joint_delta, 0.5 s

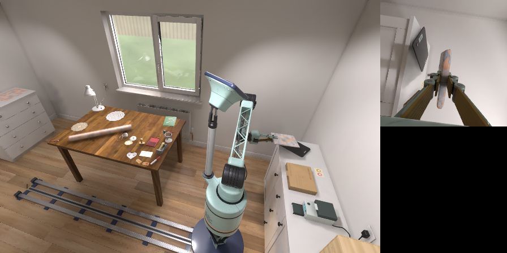R joints -44 64 109 78 -89 -96, 820 295 220, 83 -56 1, -1 0 100, 19. Torso joints 156. Base. Camera -601 -573 1438, 38 71 -60, 88 -47 0

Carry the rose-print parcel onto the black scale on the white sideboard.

R575524394426539424495
